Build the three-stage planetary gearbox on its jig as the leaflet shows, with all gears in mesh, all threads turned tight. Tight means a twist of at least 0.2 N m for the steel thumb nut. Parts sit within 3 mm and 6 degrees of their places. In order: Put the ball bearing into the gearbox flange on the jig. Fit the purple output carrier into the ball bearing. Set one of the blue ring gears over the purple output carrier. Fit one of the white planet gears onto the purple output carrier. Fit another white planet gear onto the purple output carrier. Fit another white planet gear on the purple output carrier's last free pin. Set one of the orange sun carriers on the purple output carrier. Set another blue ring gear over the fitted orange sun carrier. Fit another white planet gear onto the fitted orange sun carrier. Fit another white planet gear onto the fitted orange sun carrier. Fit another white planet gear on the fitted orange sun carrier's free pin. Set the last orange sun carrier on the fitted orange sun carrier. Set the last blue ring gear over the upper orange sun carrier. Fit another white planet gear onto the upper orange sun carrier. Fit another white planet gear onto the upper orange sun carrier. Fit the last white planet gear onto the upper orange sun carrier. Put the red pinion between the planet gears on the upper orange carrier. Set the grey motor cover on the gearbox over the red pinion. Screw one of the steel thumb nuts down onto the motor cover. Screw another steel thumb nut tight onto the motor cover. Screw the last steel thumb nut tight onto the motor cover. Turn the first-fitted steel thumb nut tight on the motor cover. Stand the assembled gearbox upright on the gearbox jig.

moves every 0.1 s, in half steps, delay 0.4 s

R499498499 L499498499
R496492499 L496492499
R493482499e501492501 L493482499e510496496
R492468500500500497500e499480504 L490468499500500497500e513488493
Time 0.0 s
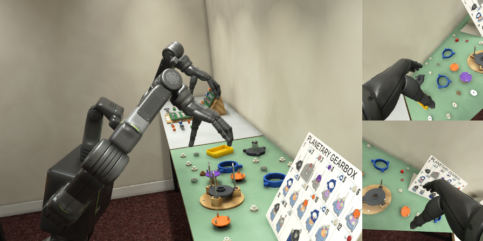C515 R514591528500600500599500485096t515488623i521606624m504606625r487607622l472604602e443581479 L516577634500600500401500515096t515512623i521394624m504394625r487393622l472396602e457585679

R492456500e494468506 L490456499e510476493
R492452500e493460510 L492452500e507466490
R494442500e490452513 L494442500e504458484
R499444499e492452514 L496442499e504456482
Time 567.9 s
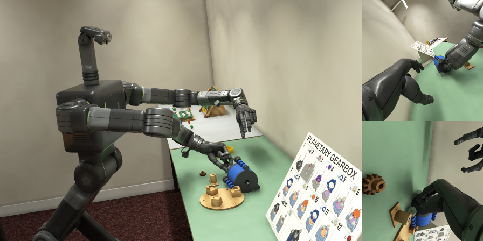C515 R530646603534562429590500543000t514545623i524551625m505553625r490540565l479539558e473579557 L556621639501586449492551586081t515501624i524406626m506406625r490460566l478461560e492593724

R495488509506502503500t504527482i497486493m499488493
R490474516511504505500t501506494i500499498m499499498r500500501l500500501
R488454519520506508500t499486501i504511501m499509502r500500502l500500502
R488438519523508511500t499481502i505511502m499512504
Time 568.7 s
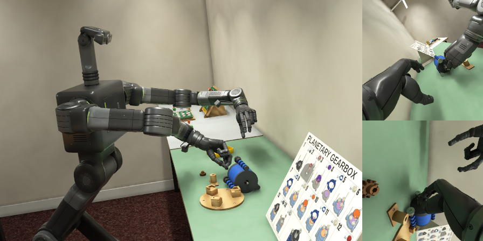C515 R528642605530568433591500541000t515550619i523553625m506552623r490540564l479539558e473578557 L556621638501586449492550586081t515501624i524406626m506406625r490460566l478461560e492593724

R499494499501502501500i499499499
Ri499499499m500499499
Rm500499499
Ri499500500
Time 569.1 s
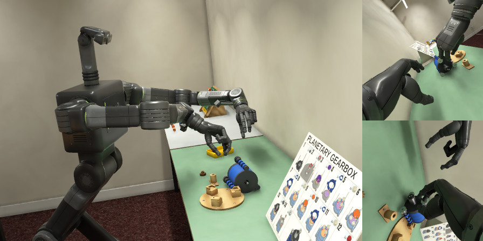C515 R527629608522580443593500537016t513531623i526562627m505563627r490540566l479539559e472570551 L556621638501586449492550586081t515501624i524406626m506406625r490460566l478461560e492593724

Rt501501501i499499500m501499500 L497496497
R497498497
hold
R497498497
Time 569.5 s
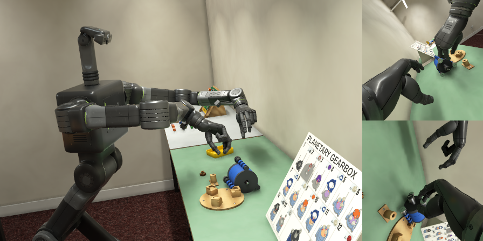C515 R527628608520581445593501536015t514532624i524561626m505561625r490540566l479539560e472570551 L556621638501586449492550586081t515501624i524406626m506406625r490460566l478461560e492593724

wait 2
Ri500501500
Rt500493502i500509502m499495496
Rt500479503i498525503m499484481
Rt500465500i494537500m499483464
Rt500463497i494535496m502489459
Rt500474496i494521495m502499470
Ri496509497m500500486
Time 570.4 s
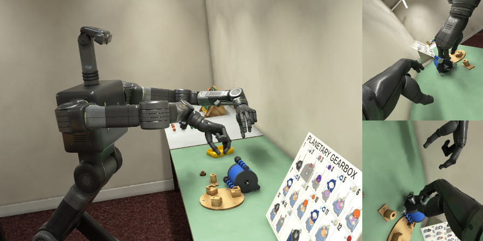C515 R527628608520581445593501536015t515531625i524563626m506560625r490540566l479539560e471570551 L556621638501586449492550586081t515501624i524406626m506406625r490460566l478461560e492593724

Rm500500495
Rm500500497
R497494497501500501500t500507501i499496501m500501498
R500484494507502504500t501513501i500491501
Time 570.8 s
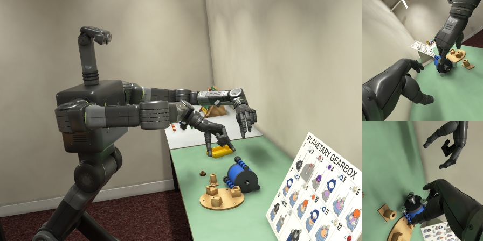C515 R527628608520581445593501536066t515492624i518603625m506543581r490540566l479539560e471570551 L556621638501586449492550586081t515501624i524406626m506406625r490460566l478461560e492593724

R504474490514506505500t500515501i500489501
R512464481521508509500t500512500i500487500
R522462471526508511500t500512500i500487500
R532464458527510512500t500514500i500487500
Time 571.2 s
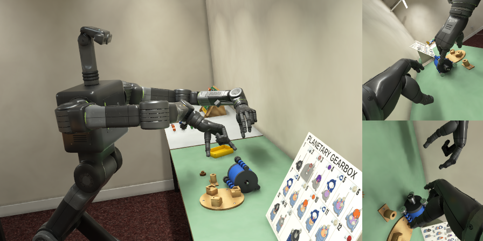C515 R527628608520581445593501536069t515490623i515604624m506543575r490540566l479539560e471570551 L556621638501586449492550586081t515501624i524406626m506406625r490460566l478461560e492593724

R537472450529510514500t500514500i500487500
R540482444531510514500t500511500i500488500
R541492443530510512500t500509500i500489500
R538502443527510512500t500501500i500497500m500500499r500500499e482512469
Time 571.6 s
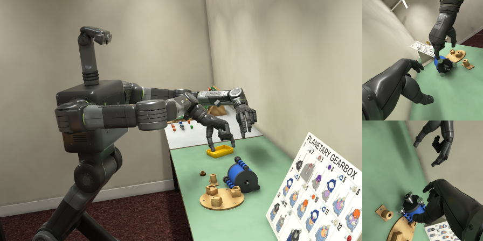C515 R529622605513589455595502531045t515507624i515588625m506544574r490540566l479539560e469569545 L556621638501586449492550586081t515501624i524406626m506406625r490460566l478461560e492593724

R533510448527510512500t500497500m499500500r499500500
R526518456524508509500t500502500i500497500m499500500
R519520466520506508500t500505499i500495499m500499500
R511522474516506507500t500501500i499500500m501500500
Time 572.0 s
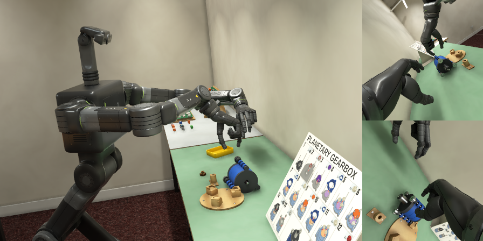C515 R537619595501597474597505525022t515521624i515573625m506544574r490540566l479539560e465571538 L556621638501586449492550586081t515501624i524406626m506406625r490460566l478461560e492593724

R504520482511506505500t500501500i499500500r501500500
R501514487509504503500t501506499i501494499m500500499r501500499l501500499
R501510493506502503500t500502500i500498500m499500500r501500500l501500500
Rt500505499i501495499r500500499l500500499
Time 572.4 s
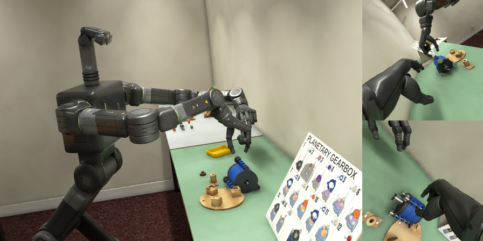C515 R543622587493599491597509521019t515523624i515570625m506543574r489540566l478539560e463574534 L556621638501586449492550586081t515501624i524406626m506406625r490460566l478461560e492593724

Rt499497501i499502501m500500501r500500501l500500501
Rt500498501
hold
Rt500499500
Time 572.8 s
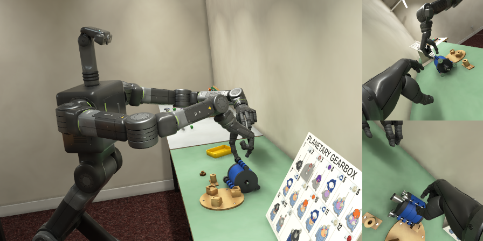C515 R544626584489599498598511519013t516527624i516567625m506543573r490540566l479539559e462577533 L556621638501586449492550586081t515501624i524406626m506406625r490460566l478461560e492593724

Rl500500499
hold
R497496500
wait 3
R496510499
R494524497
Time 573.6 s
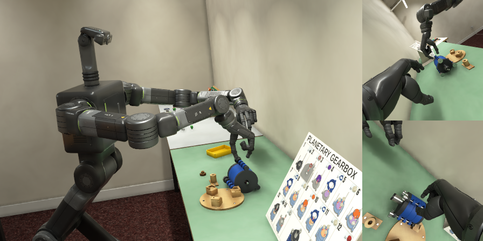C515 R544626584489599498598511519017t515524624i515569626m506543574r490540567l479539559e462577533 L556621638501586449492550586081t515501624i524406626m506406625r490460566l478461560e492593724

R493532496501500499500
R494528497
R494520497
R496512499
R497506497
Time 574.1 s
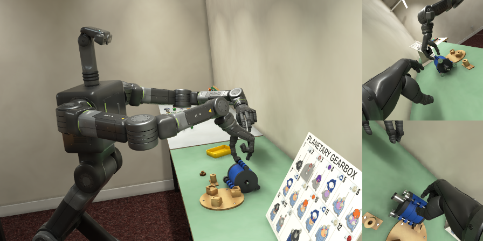C515 R544629584489599498598511519017t515524624i515569626m506543574r490540567l479539559e462578533 L556621638501586449492550586081t515501624i524406626m506406625r490460566l478461560e492593724

hold
hold
hold
Rt500506500i500493500
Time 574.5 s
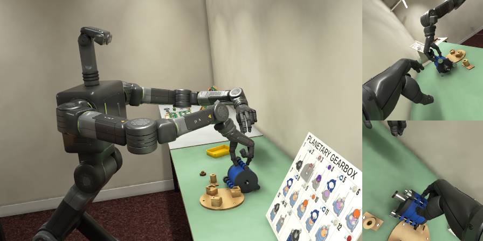C515 R543633584490599498598510519017t515524624i515569626m506543574r490540567l479539559e461581532 L556621638501586449492550586081t515501624i524406626m506406625r490460566l478461560e492593724

Rt500512500i501488500
Rt500505499i501495499r500500499
Rt500501500i500497500
Rt500503500i500497500
Rt500504499i500495499
Rt501512497i502488496m500500497r500501498l500500498
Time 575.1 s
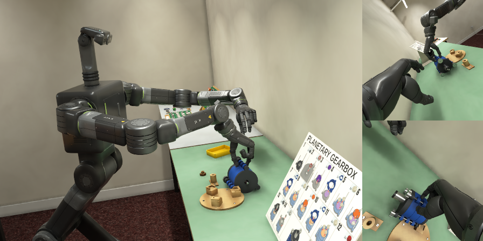C515 R543633584490599498598510519009t515529625i515564626m506543574r490540567l479539559e461581532 L556621638501586449492550586081t515501624i524406626m506406625r490460566l478461560e492593724

R497498500t500503500i500499500m499500500r499500500l500500501
Rt500504499i501496499m500500499l501500500
Rt500510497i501490497m500500497r500501498l501500498
Rt499500500i499500500m499500500r500500501l501500500
